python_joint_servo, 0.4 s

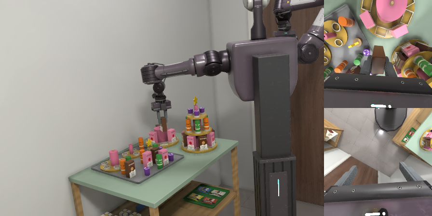R joints -5 144 36 116 -78 58 144, 376 -237 521, 0 0 -100, 0 100 0, 110. L joints 39 84 -47 94 -82 -5 -63, 394 493 184, 0 0 -100, 33 -94 0, 29. Torso joints 837. Base. Camera -1534 467 730, 97 1 -23, -1 -99 -10
right.servo_j([-0.086, 2.512, 0.636, 2.032, -1.366, 1.007, 2.515])
right.gripper.move(0.110)
left.servo_j([0.673, 1.467, -0.819, 1.647, -1.432, -0.093, -1.095])
left.gripper.move(0.029)
torso.move(0.837)
base.move(0.000, 0.000, 0.000)

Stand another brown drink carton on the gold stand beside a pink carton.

right.servo_j([-0.089, 2.511, 0.636, 2.032, -1.364, 1.004, 2.517])
left.servo_j([1.165, 1.297, -1.282, 1.484, -1.456, -0.095, -1.148])
left.gripper.move(0.024)
torso.move(0.838)
